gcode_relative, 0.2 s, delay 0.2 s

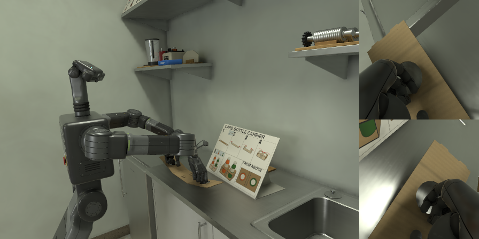R 514 -75 925, 0 18 -98, 2 -98 -18, 17, tips 17 24 106, 17 68 108, 6 43 74, -10 40 66, -22 39 60. L 509 189 925, 1 -18 -98, 2 -98 18, 16, tips 17 -24 107, 17 -68 107, 6 -43 74, -10 -40 66, -21 -39 60. Base. Camera -130 -1118 1507, 46 87 -19, 88 -47 -6

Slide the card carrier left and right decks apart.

T1 G91 G1 X0.6 Y-4.8 Z1.1 A0.0 B0.0 C0.0 S14.5
T1 M100 (index) 0.0 0.9 -0.2
T2 G91 G1 X-0.2 Y4.8 Z1.0 A0.0 B0.0 C0.0 S14.4
